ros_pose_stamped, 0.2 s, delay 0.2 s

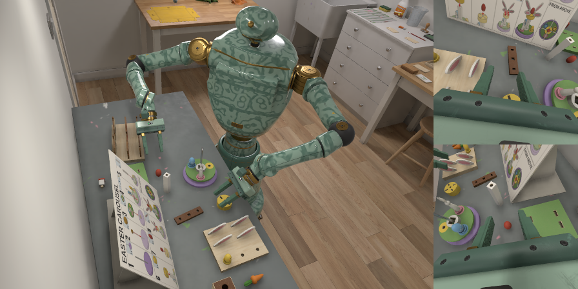R 531 -235 127, 58 49 -65, 64 -77 0, 48. L 622 87 106, 54 -58 -62, -73 -69 1, 46. Base. Camera 1319 253 1023, -71 -21 -68, -36 93 10
right_pose: {position: {x: 0.5311, y: -0.2351, z: 0.1274}, orientation: {x: -0.853, y: -0.310, z: -0.394, w: 0.143}}
right_gripper: {position: 0.0477}
left_pose: {position: {x: 0.6223, y: 0.0872, z: 0.1056}, orientation: {x: 0.827, y: -0.353, z: 0.400, w: 0.177}}
left_gripper: {position: 0.0455}
base: {forward: 0.0000, left: 0.0000, turn_left: 0.000}

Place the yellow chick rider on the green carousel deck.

right_pose: {position: {x: 0.5309, y: -0.2349, z: 0.1276}, orientation: {x: -0.853, y: -0.310, z: -0.394, w: 0.143}}
left_pose: {position: {x: 0.7060, y: 0.1490, z: 0.1109}, orientation: {x: 0.870, y: -0.220, z: 0.428, w: 0.110}}
base: {forward: 0.0001, left: 0.0002, turn_left: 0.000}
